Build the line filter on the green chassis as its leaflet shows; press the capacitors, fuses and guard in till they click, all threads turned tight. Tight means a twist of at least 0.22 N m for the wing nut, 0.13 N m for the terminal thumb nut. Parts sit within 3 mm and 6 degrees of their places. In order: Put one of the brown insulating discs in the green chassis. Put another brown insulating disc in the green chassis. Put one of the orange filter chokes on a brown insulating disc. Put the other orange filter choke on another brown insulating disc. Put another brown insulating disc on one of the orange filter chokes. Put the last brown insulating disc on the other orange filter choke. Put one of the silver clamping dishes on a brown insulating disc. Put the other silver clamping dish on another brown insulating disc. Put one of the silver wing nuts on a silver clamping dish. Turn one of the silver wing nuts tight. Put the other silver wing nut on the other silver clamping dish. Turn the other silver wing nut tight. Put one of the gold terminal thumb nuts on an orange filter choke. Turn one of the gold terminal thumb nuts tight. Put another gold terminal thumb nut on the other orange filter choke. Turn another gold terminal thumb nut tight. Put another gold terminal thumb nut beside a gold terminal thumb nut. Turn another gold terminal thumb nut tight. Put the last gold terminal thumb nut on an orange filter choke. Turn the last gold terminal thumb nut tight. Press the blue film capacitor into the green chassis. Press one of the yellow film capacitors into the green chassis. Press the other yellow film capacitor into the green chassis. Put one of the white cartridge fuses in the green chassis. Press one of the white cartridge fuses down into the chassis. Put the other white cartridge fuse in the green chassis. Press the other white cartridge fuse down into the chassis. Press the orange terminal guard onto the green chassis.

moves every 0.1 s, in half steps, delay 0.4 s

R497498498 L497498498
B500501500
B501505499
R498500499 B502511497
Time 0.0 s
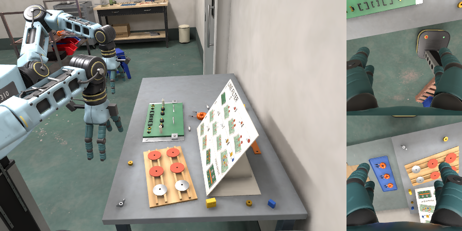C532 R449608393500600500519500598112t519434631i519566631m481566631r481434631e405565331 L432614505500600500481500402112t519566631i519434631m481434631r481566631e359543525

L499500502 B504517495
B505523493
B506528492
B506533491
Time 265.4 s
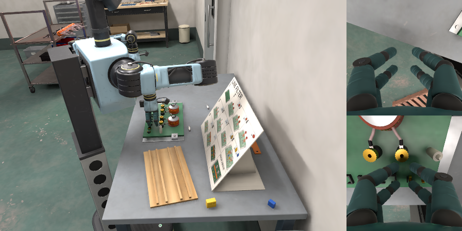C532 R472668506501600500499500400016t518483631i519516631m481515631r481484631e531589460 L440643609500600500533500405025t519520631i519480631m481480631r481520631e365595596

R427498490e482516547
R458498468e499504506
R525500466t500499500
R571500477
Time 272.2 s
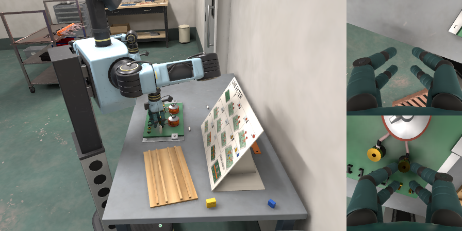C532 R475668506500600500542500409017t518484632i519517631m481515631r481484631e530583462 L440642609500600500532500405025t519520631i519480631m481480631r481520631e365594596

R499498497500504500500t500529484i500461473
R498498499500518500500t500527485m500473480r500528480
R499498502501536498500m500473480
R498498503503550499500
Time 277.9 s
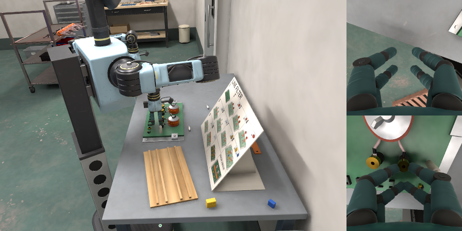C532 R474669507500600499512499401012t517485630i519513630m481505627r481495627e530586463 L440642609500600500532500405025t519520631i519480631m481480631r481520631e365594596

Rm500470475
Rm500471475r500530476
Rt501522489i500465478m500476482r500524482
R501498498t501509497i500485494m500492495r500508495
R504498500503504499500t500499500i500501500m500504500r500496500
Rt500497500i500503500m500507500r500493500
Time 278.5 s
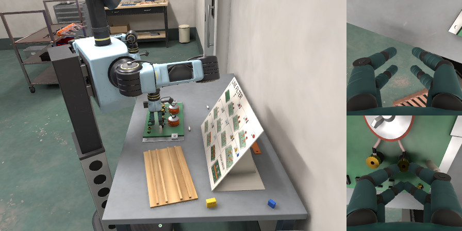C532 R474669507500600499513499401012t517485630i519513630m481505627r481495627e530586463 L440642609500600500532500405025t519520631i519480631m481480631r481520631e365594596

Rt500496500i500503500m500508501r500493501
Rm500505501
R502496497t500501500i500500499m500500501r500499500
R509476496500502500500t500503499m500499500
R522452494500506500500t501502501i500501500m500504502r500496502
R546430481500532500500t501500501m500506502r500495503
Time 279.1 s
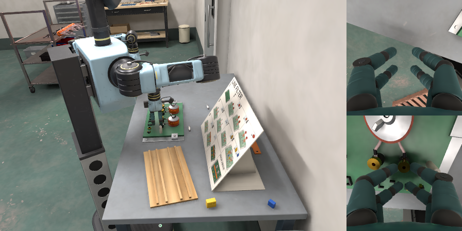C532 R475668507500600500511500401020t517481630i519517631m481512628r481488628e530585462 L440642609500600500532500405025t519520631i519480631m481480631r481520631e365594596

R571422463500564500500t501499501m500506502r500495502
R584438447500596500500t501499500m500504501r500496501
R583464437500616500500t500499500i500501500m500503501r500497501e507480374
R578488434500626500500t500499500e497496378
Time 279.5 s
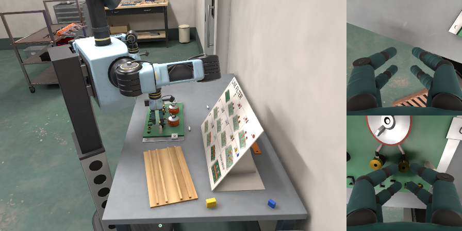C532 R477664507500600500509500400018t518483630i519517630m481513629r481486629e532581458 L440643609500600500532500405025t519520631i519480631m481480631r481520631e365594596

R576496433500628500500e488500379
R574500432497628501500e480508384
R574500432497628501500e473508389
R574500432498628499500e466508396
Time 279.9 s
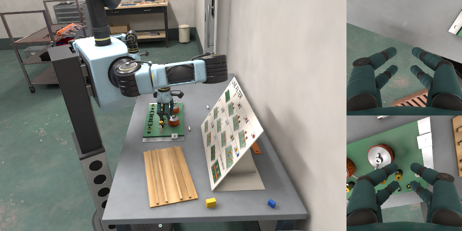C532 R491654499500600501455501410021t518482631i519518631m481518630r481482631e533577436 L440642609500600500532500405025t519520631i519480631m481480631r481520631e365594596

R577500429498628499500e458506394
R580500408498616499500
R582500384500598500500
R576502359498566499500
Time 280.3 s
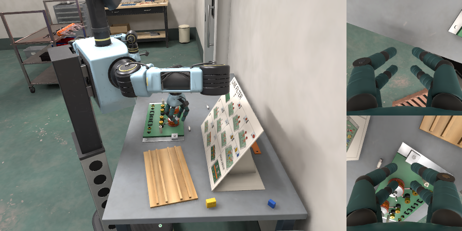C532 R504654488500600501406500465022t518481631i519519631m481519631r481481631e529579416 L440642609500600500532500405025t519520631i519480631m481480631r481520631e365594596

R566502344498538499500
R552502336
R539500331
R527500328e331532429
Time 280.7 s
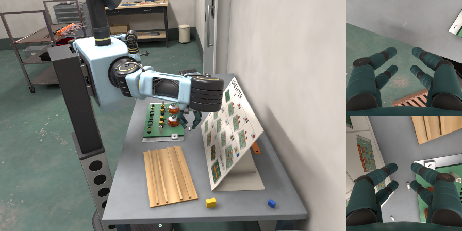C532 R518654472500600501404500529022t518481631i519519631m481519631r481481631e515582394 L440643609500600500532500405025t519520631i519480631m481480631r481520631e365594596

R514500325e334528451
R505502326e345524472
R501502324497504501500e364516487
R509502327497524501500e395506497
